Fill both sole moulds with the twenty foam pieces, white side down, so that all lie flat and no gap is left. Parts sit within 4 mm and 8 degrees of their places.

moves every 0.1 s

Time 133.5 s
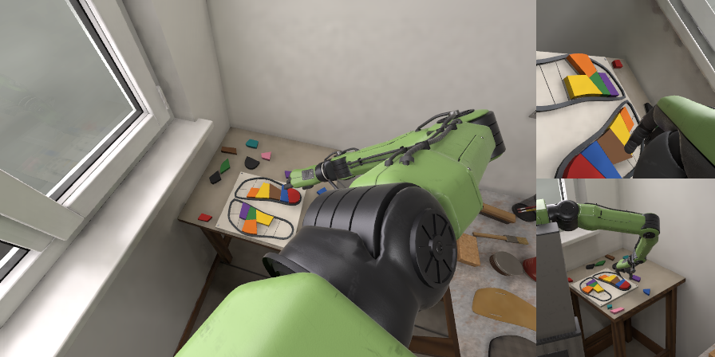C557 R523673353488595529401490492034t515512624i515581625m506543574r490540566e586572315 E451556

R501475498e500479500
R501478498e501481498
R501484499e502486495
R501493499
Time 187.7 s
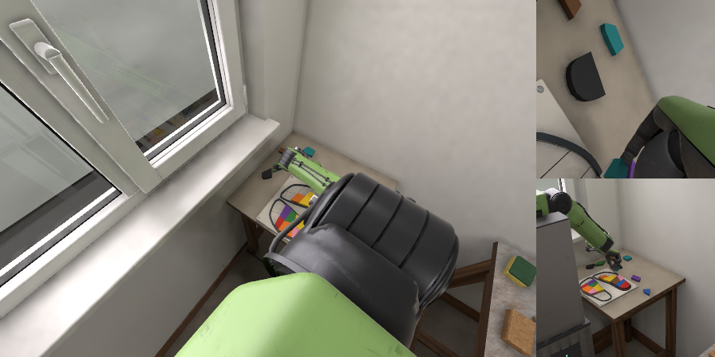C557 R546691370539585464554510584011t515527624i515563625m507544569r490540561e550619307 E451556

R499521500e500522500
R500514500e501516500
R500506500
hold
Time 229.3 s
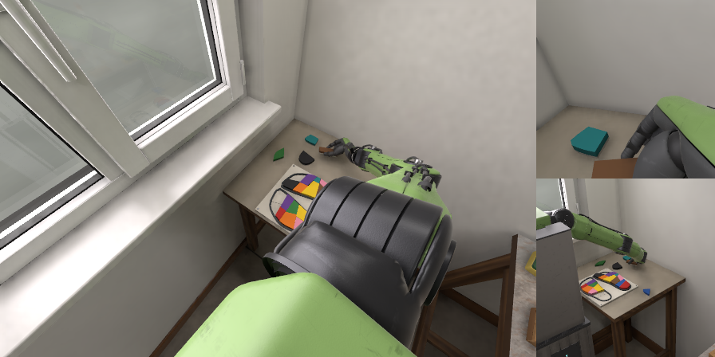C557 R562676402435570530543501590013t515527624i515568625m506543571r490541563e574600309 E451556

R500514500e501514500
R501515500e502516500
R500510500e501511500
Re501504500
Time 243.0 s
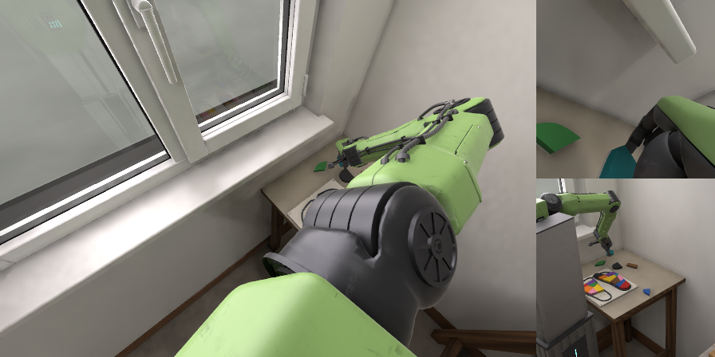C557 R572672385530595513492489599033t515514624i515579626m506543570r490540563e584568318 E451556

R472512464505516501500
R471512461503519501500
R469512460501521502500
R467512459498522502500
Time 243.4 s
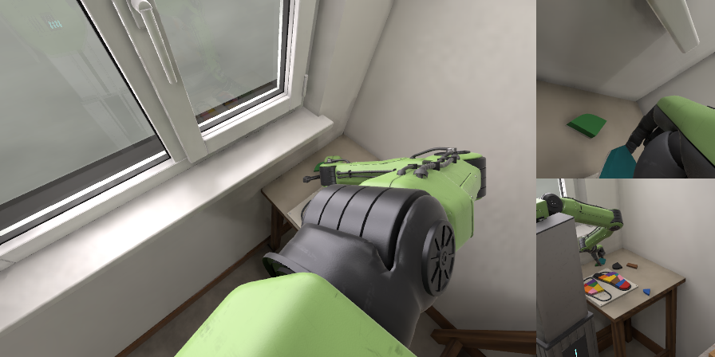C557 R559677368530595507522486597033t515514624i515579626m506543570r490540563e586587305 E451556

R465511458496523502500
R464510458494525502500
R465511459493526503500
R472514468493523503500
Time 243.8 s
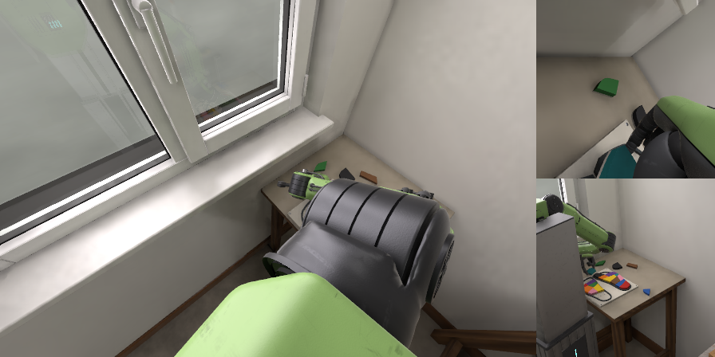C557 R544682349525596488556496583033t515514624i515579626m506543570r490540563e576610293 E451556

R481517478494518502500
R490517488496511502500
R497515496497504501500
R500509500499501501500
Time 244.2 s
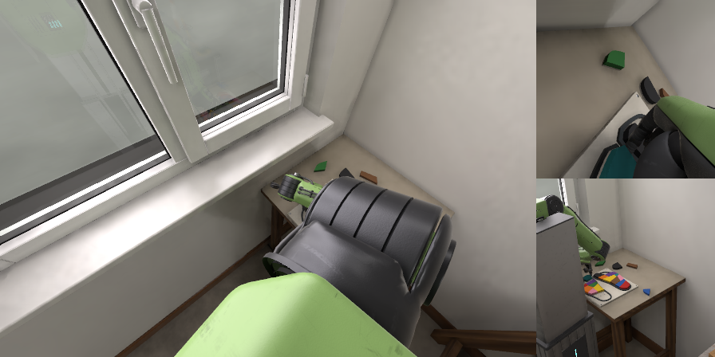C557 R540689344521596479567501574033t515514624i515579626m506543570r490540563e567619289 E451556

R500503500
hold
hold
R503500499500499499500
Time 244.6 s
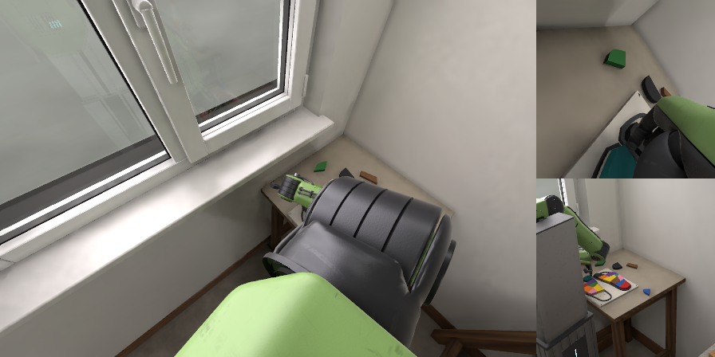C557 R540689344521596480567501574033t515514624i515579626m506543570r490540563e567619289 E451556

R506499498499498498500
R505499498
hold
hold
hold
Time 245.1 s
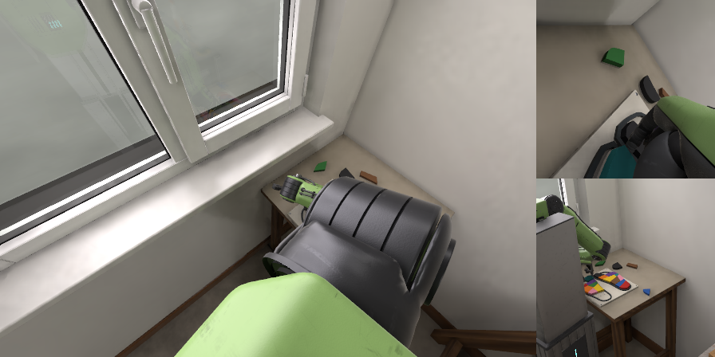C557 R542689344522595479566501575033t515514624i515579626m506543570r490540563e568618289 E451556

R500501500
R500505500e500506500
R499507500e500509500
R499505500
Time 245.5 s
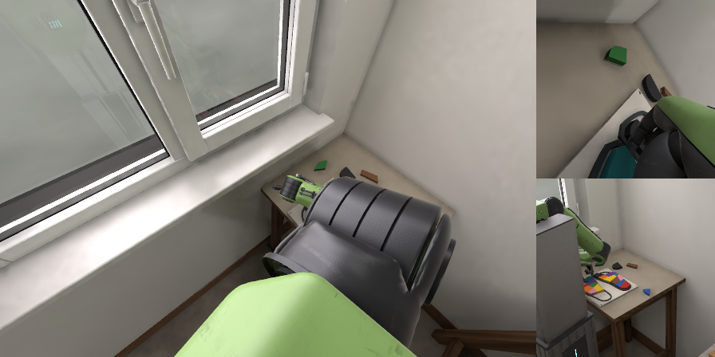C557 R542689344522595479566501575033t515514624i515579626m506543570r490540563e568618289 E451556

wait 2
Rt500501500i501498500
Rt500501500i500499500
Rt500499500i500501500
Rt500497500i500503500
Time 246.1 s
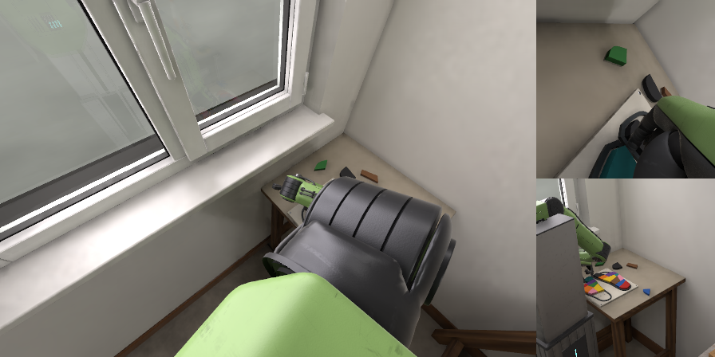C557 R542689344522595479566501575033t515513625i514579625m506543570r490540563e568618289 E451556

Rt500496500i500505500
Rt500496500i500505500m500500501r500500501
Rm500500502r500500502
Rm500500503r500500502
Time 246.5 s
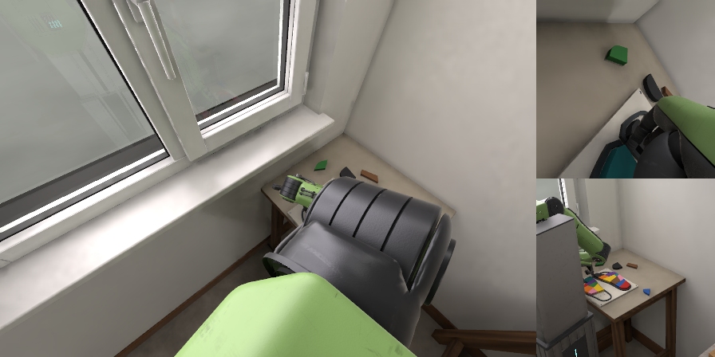C557 R542689344522595479566501575040t515508625i514584625m506543572r490540564e568618289 E451556

Ri501502500r500500502
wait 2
R500498500m500500501
R500493500e501494500
R500488500e500487500
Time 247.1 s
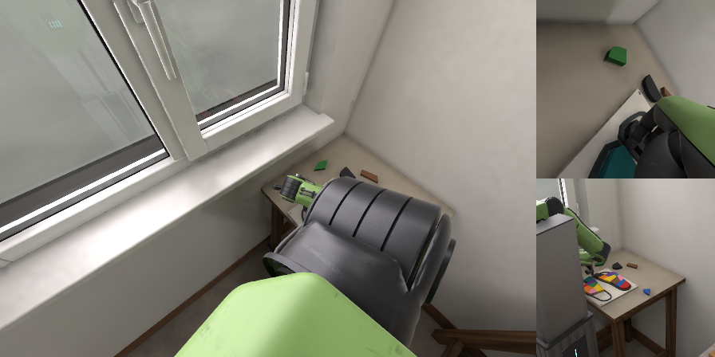C557 R541689344522595479566501575042t515508625i515586625m506543574r490540566e568618289 E451556

R500486500e500485500
R500490499e500490500
hold
R500500500
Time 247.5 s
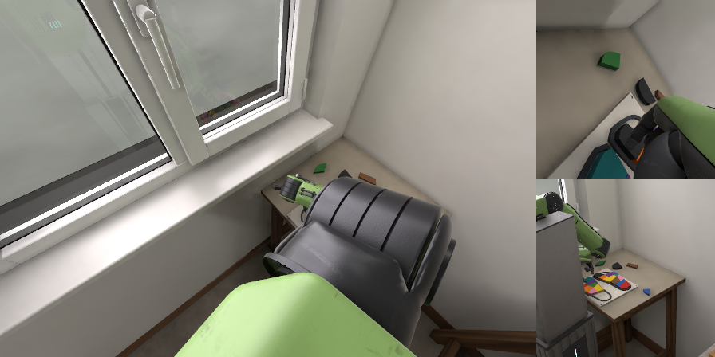C557 R542689344522595479566501575042t515508624i515586625m506543574r490540566e568618289 E451555

hold
R500500500
hold
R506495507503497500500t500502500i500498500
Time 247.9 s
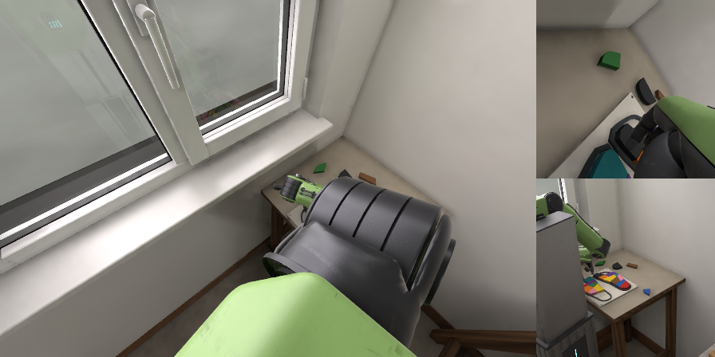C557 R542689344522595480566501575042t515508624i515586625m506543574r490540566e568618289 E451556

R516486521509492501500i500497500m500500498r500500499
R522482534513488502500t500501500i500499500m500501500r500500501
R524484545514488503500t500502500i500498500m500500499r500500499
R525484550514488504500t500501500i500498500m500500501r500500501
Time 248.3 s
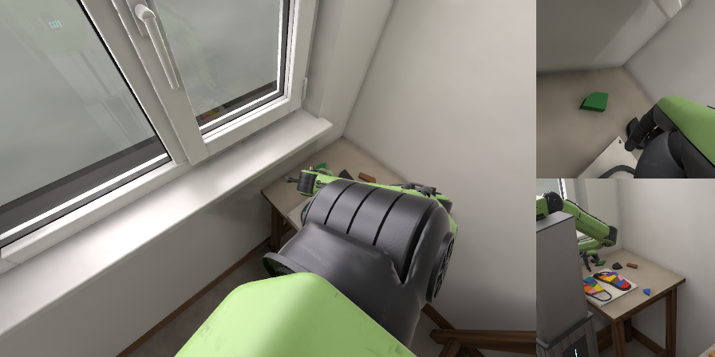C557 R551682361521598502552487584038t515510624i515583625m506543573r490540565e578606296 E451556

R527482549513488505500t500502500i500497500m500500499r500500499
R529481546511488506500m500500501r500500501
R529479544509488507500t501503500i500497500m500500499r500500499
R529478543506489508500t501501500i500498500m500500501r500500501
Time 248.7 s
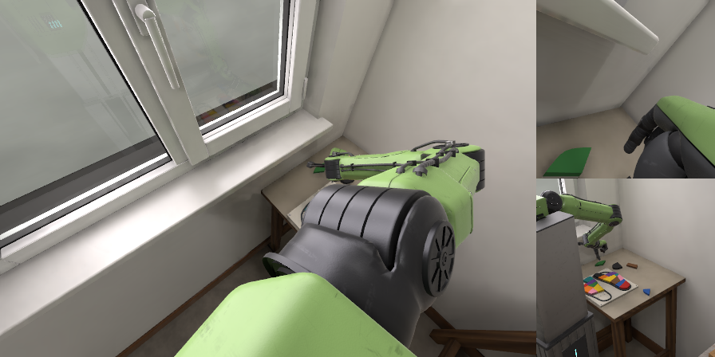C557 R564674382510598520538478590034t515512624i515580625m506543573r490540565e585585308 E451556

R527479543503490507500t500501500i500501500
R524479542500492507500t500501500i500501500
R522478541499493507500
R519475540499492507500
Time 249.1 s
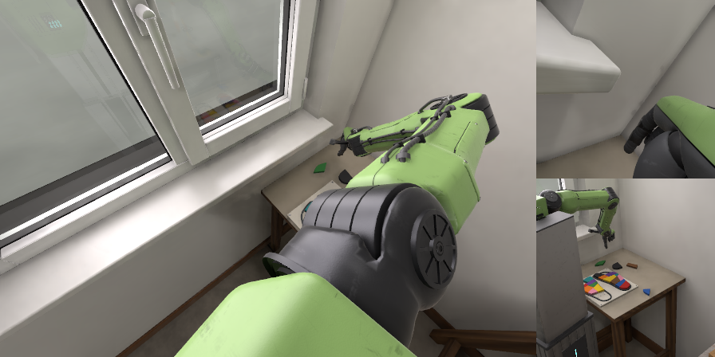C557 R574664400496598520528482594034t515513624i515581625m506543574r490540566e582567320 E451556

R513470540499491506500
R506467536501490506500
R499468530502491505500
R498477519502493503500
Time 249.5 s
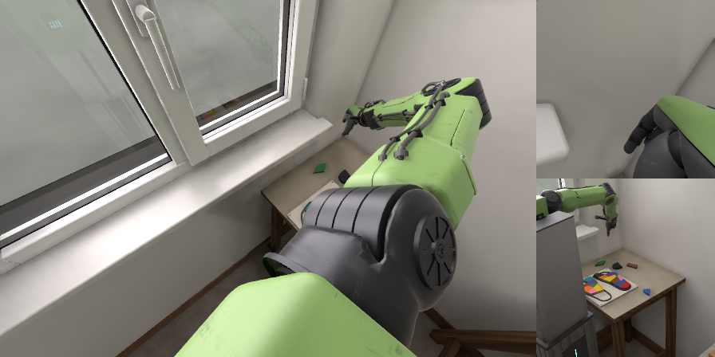C557 R576651415486597520516483597034t515513624i515581625m506543574r490540566e578563325 E451555

R498489508
hold
R500500500
hold
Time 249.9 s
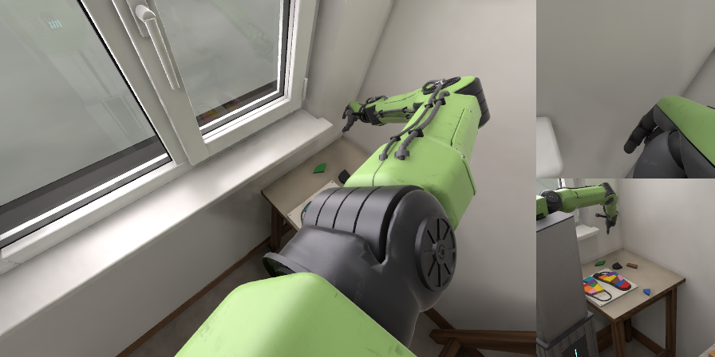C557 R575650416485597520515482597034t515513624i515581625m506543574r490540566e578563325 E451556

hold
hold
R500504500e500504500
R500510500e500510500
R500516500e500516500
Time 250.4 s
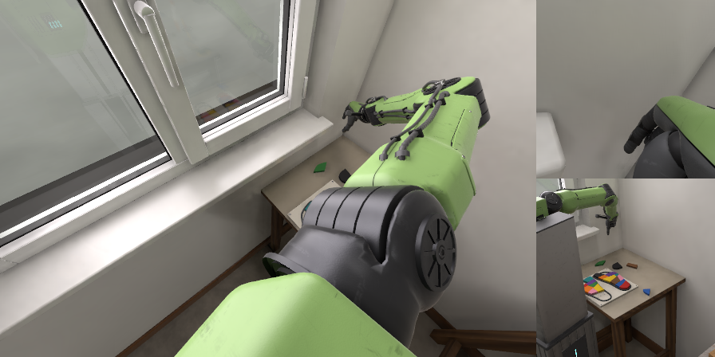C557 R576650416485597520515482597034t515513624i515581625m506543574r490540566e578563325 E451555

R500522500e501521499
R500527500e503527496
R500526501e502526497
R499524502e501523499
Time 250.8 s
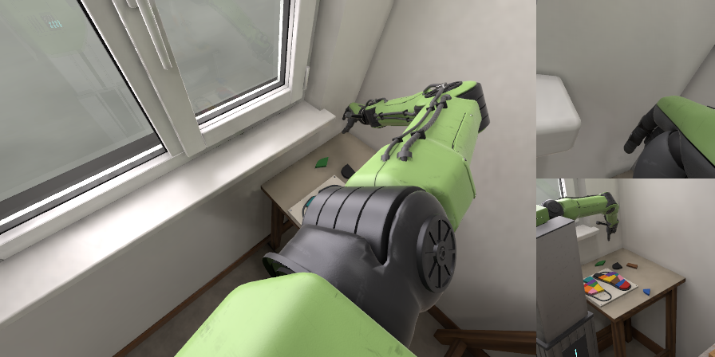C557 R576651416485597521515481597034t515513624i515581625m506543574r490540566e579566324 E451556

R499524502e501523499
R500523502e500521500
R500522502e500521500
R500523502e500522500
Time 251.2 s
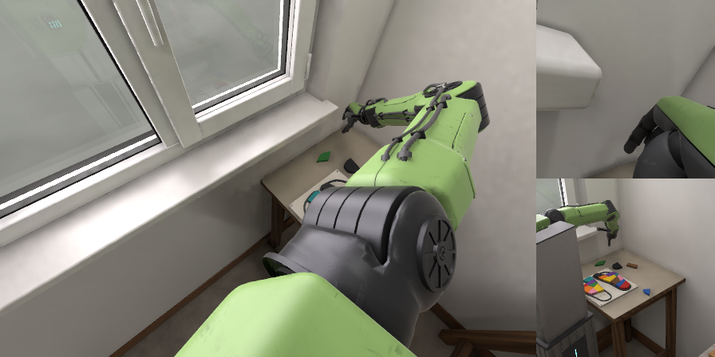C557 R575650416485597521515481597034t515513624i515581625m506543574r490540566e579564324 E451556

R500523501e500522500
R500523502e500522500
R500520502e499519502
R500514502e497513504
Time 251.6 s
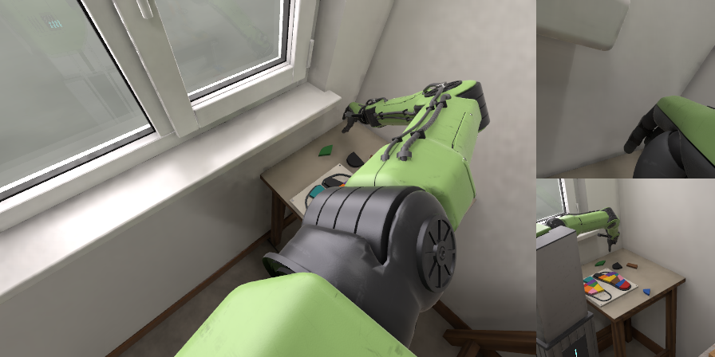C557 R576650416485597521515482597034t515513624i515581625m506543574r490540566e578564325 E451556

R499507501e498506502
hold
hold
hold
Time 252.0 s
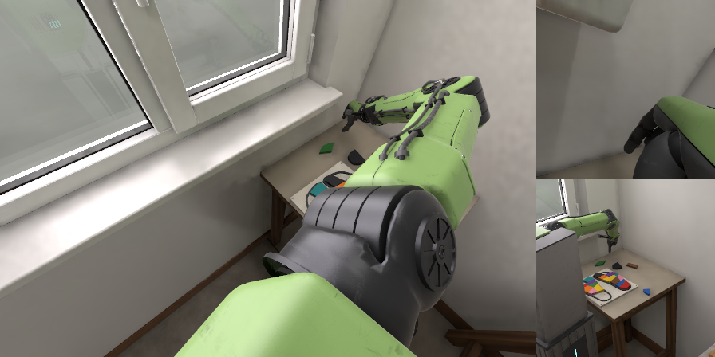C557 R575649416485597520515482597034t515513624i515581625m506543574r490540566e578563325 E451556

hold
R498505493497495503500
R494508485494489506500
R490508478492484508500
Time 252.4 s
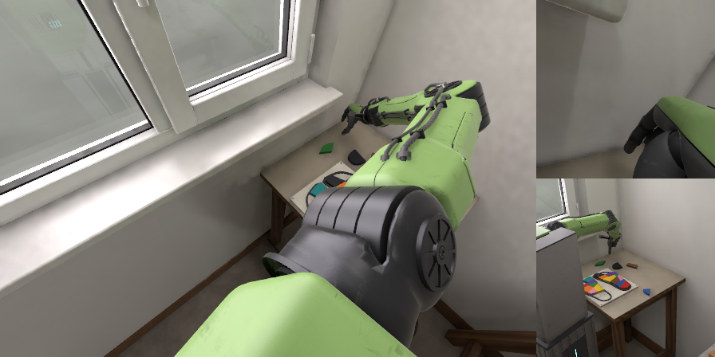C557 R574651413479597514508487599034t515513624i515581625m506543574r490540566e579565324 E451556

R485507473491481508500
R482505470491479508500
R480502470492478506500
R476500477493482503500
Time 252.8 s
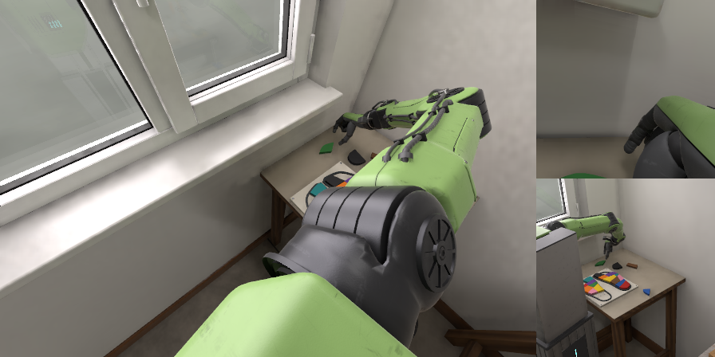C557 R566654400467594493478499598034t515513624i515581625m506543574r490540566e580566323 E451556

R474498487495486499500
R483498494498492499500
R494500498
R500500499500500500500
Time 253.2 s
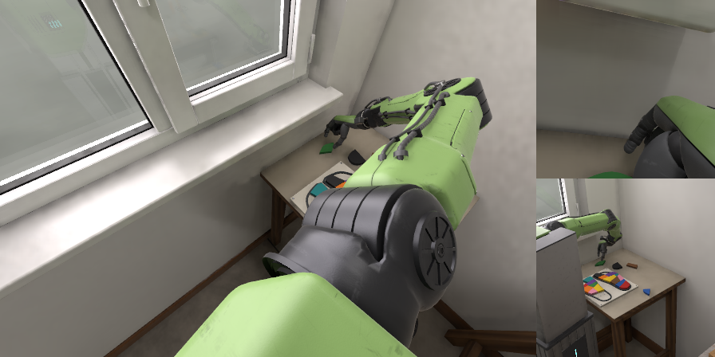C557 R559653396469594485465503594034t515513624i515581625m506543574r490540566e579563324 E451556

hold
R500500500
R499504500e500505500
R500511500e500511500
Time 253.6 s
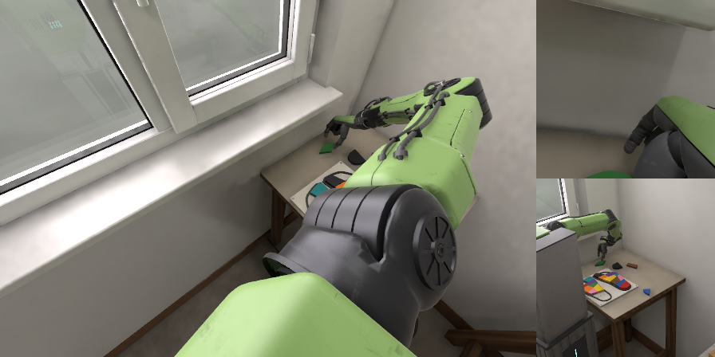C557 R559653396470594485465503594034t515513624i515581625m506543574r490540566e579563325 E451555

R500515500e500515501
R500512501e499513501
R500505500
hold
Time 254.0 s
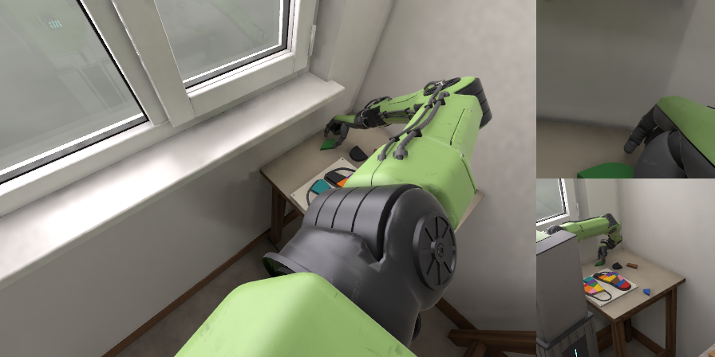C557 R559653396469594485465503594034t515513624i515581625m506543574r490540566e578563325 E451556

hold
hold
hold
R499509500502502498500
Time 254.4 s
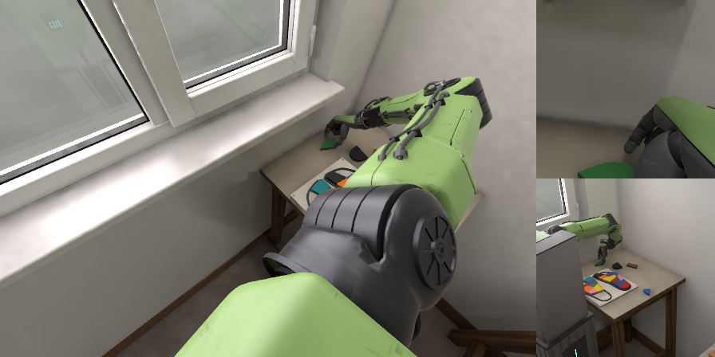C557 R559653396469594485465503594034t515513624i515581625m506543574r490540566e578563325 E451556

R499515499505504496500t500504500i500496500
R499511499t500505500i500495500
Ri500495500
Rt500504500i500495500
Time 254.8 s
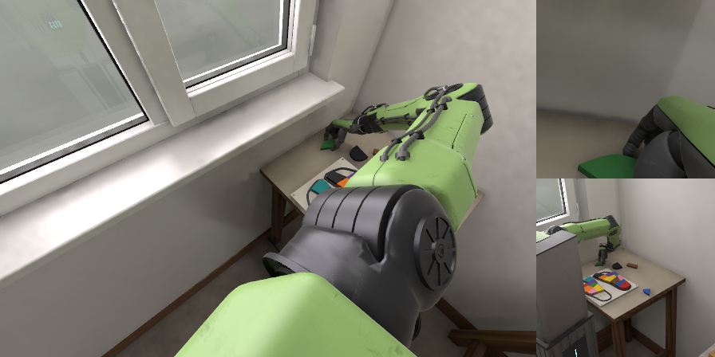C557 R559657396472596490469500595027t515517624i515576626m506543574r490540566e580565323 E451556

Rt500504500i500495500
Rt500504500i500495500
Rt500504500i500495500
Rt500502499i500497499m500500499r500500499
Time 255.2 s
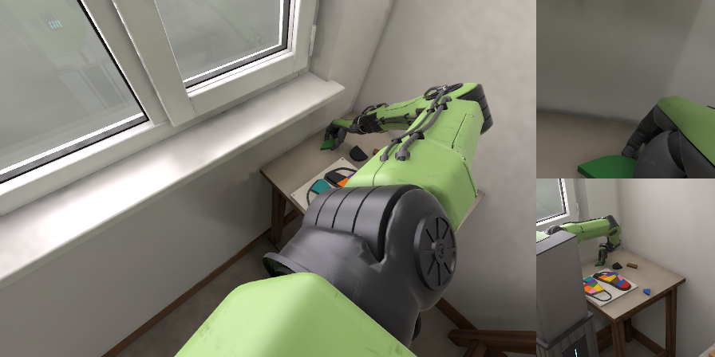C557 R559657396472596490469500595022t515520625i515572626m506543574r490540566e580565323 E451556

Rt500502499m500500498r500500498
Rm500500497r500500497
hold
hold
R500498499e500497500
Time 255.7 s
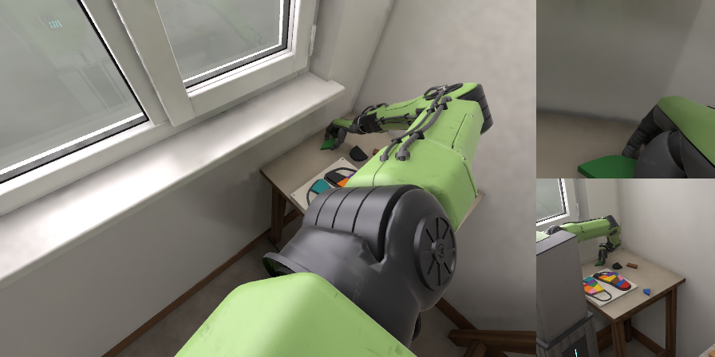C557 R559657396472596490469500595023t515520624i515572625m507543571r490540563e580565323 E451556

R500491499e500490500
R500483499e500483500
R500478499e500478501
R499477499e500478500
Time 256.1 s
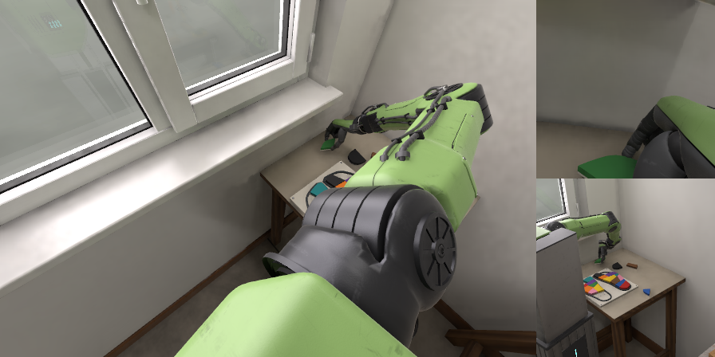C557 R559657396472596490469500595022t515520624i515571625m507543571r490540563e580565323 E451556

R500482499e500481500
R500490500e500489500
hold
hold
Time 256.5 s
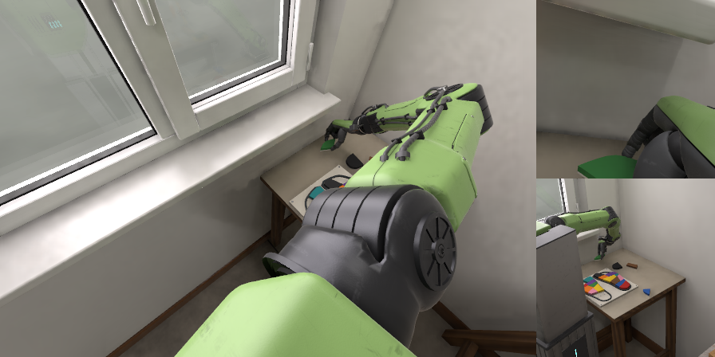C557 R559658396472596490469500595022t515520624i515571625m507543571r490540563e580565323 E451555

hold
hold
R502499500500501500500
R515499501498506500500
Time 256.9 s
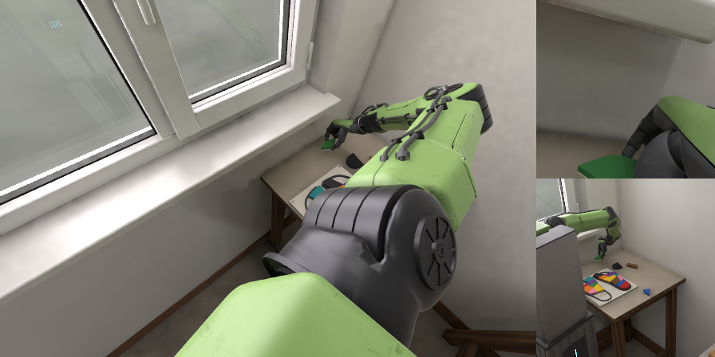C557 R560657396472596490470501595022t515520624i515571625m507543571r490540563e580565323 E451556

R529499502496511500500
R536497504497515501500
R534496505499515502500
R521497503500510501500
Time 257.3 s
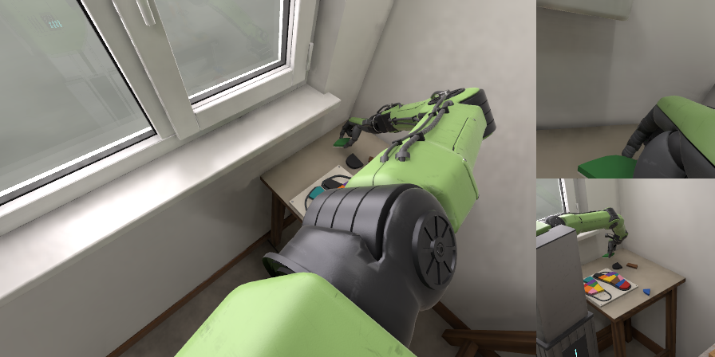C557 R574657398468595493490504599022t515520624i515571625m507543571r490540563e581566322 E451555

hold
hold
hold
hold
R500499500
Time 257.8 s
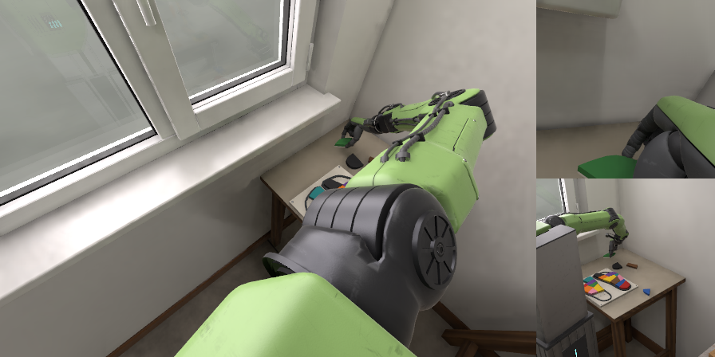C557 R575657398468595493492504600022t515520624i515571625m507543571r490540563e581566321 E451556

R500495500e500497500
R500489500e500490500
R499482499e500483500
R499476499e500478500
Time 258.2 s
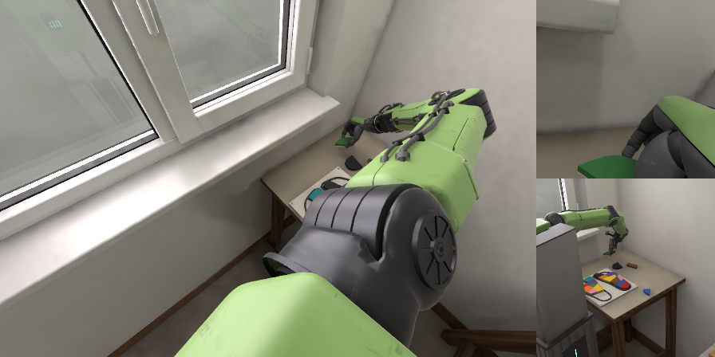C557 R575656398468595493492504600022t515520624i515571625m507543571r490540563e581566321 E451556

R500472499e499476502
R500472499500500500500e499476502
R499474498e499477501
R499476498e500478500
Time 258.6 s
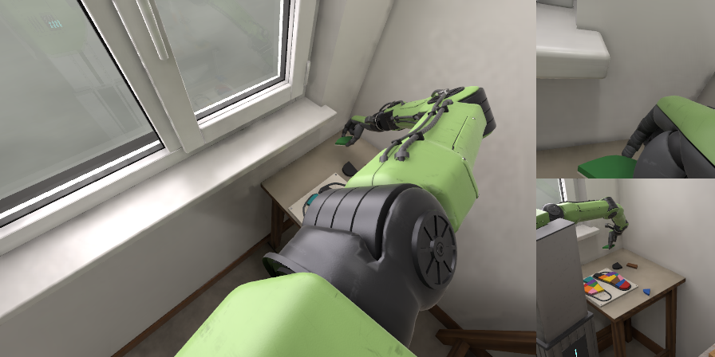C557 R575655399468594492491505599022t515520624i515571625m507543571r490540563e581565322 E451556

R500477498e500479500
R500477498e500479500
R499476498e500479500
R499478498e500479500
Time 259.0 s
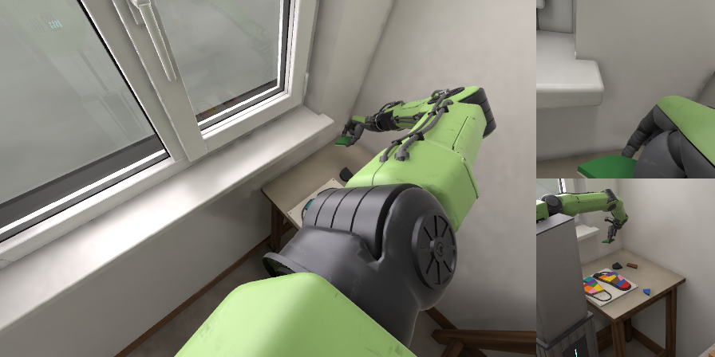C557 R575655398468594492491505599022t515520624i515571625m507543571r490540563e581566322 E451556

R499484499e501482498
R499492499e501490498
R500497499
hold
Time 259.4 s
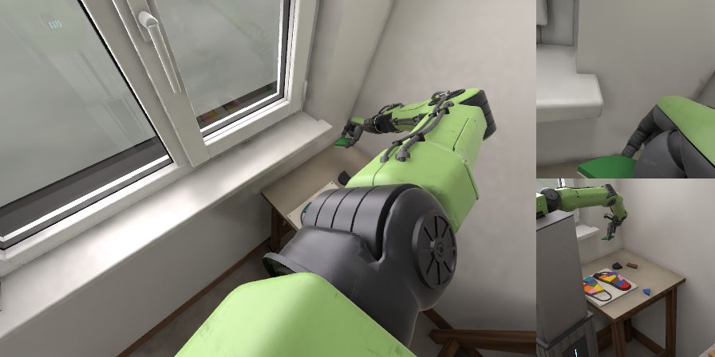C557 R575656398468595493491504600022t515520624i515571625m507543571r490540563e581566322 E451555

hold
hold
R500501498500501500500
R501513489498505500500
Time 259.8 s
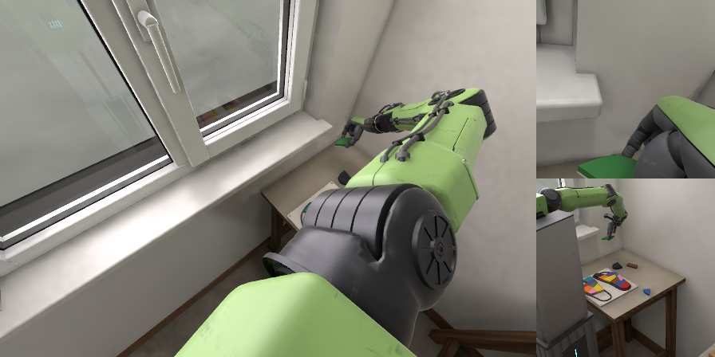C557 R575656398468595493492505600022t515520624i515571625m507543571r490540563e581566321 E451556

R501527478496509500500
R497536469495512500500
R492539463495513499500
R488538460496514498500
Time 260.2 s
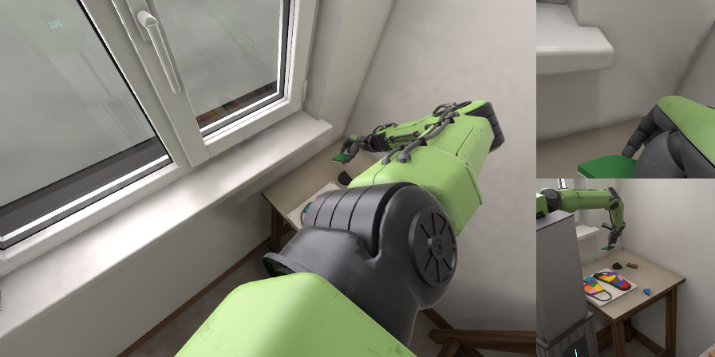C557 R573671385467594492508512599022t515520624i515571625m507543571r490540563e585570316 E451556

R488535457497515498500
R488532455498515499500
R490529456499514499500
R493524467500510499500m500500499r500501499
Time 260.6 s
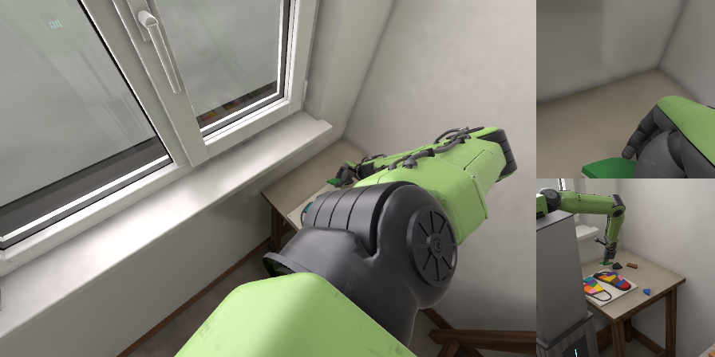C557 R568686367468595496531515594022t515521624i515571625m507543571r490540563e590577306 E451556

R496519478501507500500
R497514489
R498510496501501500500
R500505499
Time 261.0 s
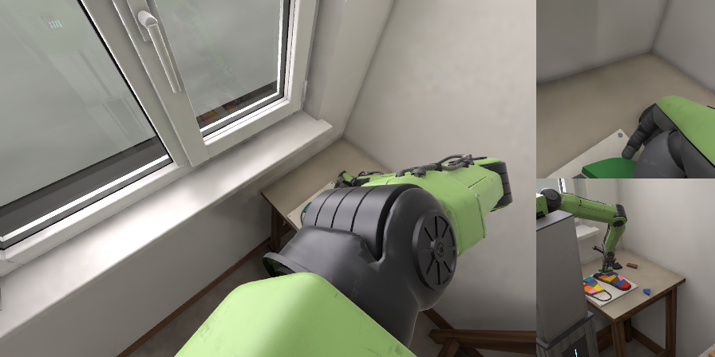C557 R567693361468595500537513592021t515521624i515571625m507543570r490541562e591585299 E451556

hold
hold
R498500498500498497500
R496501496500496495500
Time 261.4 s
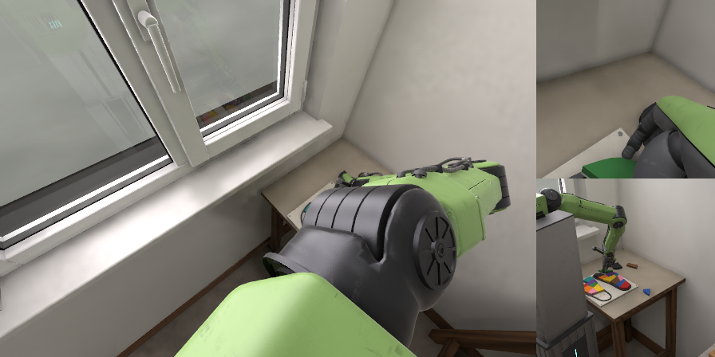C557 R567693360469595499536512592021t515521624i515571625m507543570r490541562e591586298 E451556

R497501497500498496500
hold
hold
hold
hold
